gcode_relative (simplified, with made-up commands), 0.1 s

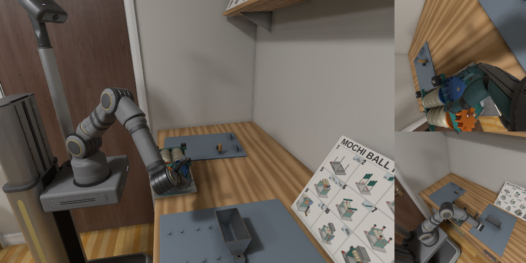R 423 -102 927, -4 100 0, 52 2 -85, 67, tips 12 -1 104, 20 79 106, 6 79 105. Base. Camera 405 -881 1391, 11 92 -37, 99 -13 -5

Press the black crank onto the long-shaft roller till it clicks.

G91 G1 X0.9 Y-9.0 Z0.2 A0.0 B0.0 C0.0 S66.8
